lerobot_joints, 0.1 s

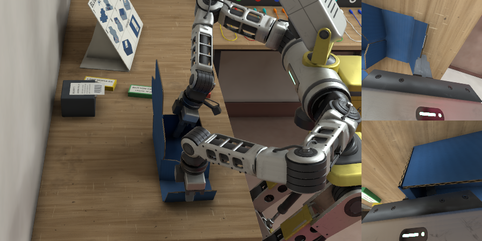R joints 104 28 -120 117 -108 70 -91, 421 -113 21, 31 -11 -95, -4 99 -13, 18. L joints 110 59 -119 110 -77 69 -133, 416 242 63, 1 -17 -99, -4 99 -17, 0. Torso joints 294. Base. Camera 594 1378 1093, -10 -82 -57, -99 9 5
{"right_j1.pos": 104.1, "right_j2.pos": 27.9, "right_j3.pos": -119.8, "right_j4.pos": 116.5, "right_j5.pos": -108.1, "right_j6.pos": 70.1, "right_j7.pos": -90.7, "right_grip.pos": 16, "left_j1.pos": 109.9, "left_j2.pos": 59.2, "left_j3.pos": -118.7, "left_j4.pos": 109.5, "left_j5.pos": -77.3, "left_j6.pos": 68.8, "left_j7.pos": -132.6, "left_grip.pos": 0, "t1.pos": 293.7, "forward.pos": 0.0, "left.pos": 0.0, "turn_left.pos": 0.0}

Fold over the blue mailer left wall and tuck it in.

{"right_j1.pos": 103.3, "right_j2.pos": 26.3, "right_j3.pos": -120.9, "right_j4.pos": 116.0, "right_j5.pos": -110.1, "right_j6.pos": 70.7, "right_j7.pos": -88.9, "right_grip.pos": 14, "left_j1.pos": 106.1, "left_j2.pos": 60.4, "left_j3.pos": -116.1, "left_j4.pos": 108.9, "left_j5.pos": -72.1, "left_j6.pos": 62.6, "left_j7.pos": -136.4, "left_grip.pos": 0, "t1.pos": 292.2, "forward.pos": 0.1, "left.pos": 0.0, "turn_left.pos": 0.0}
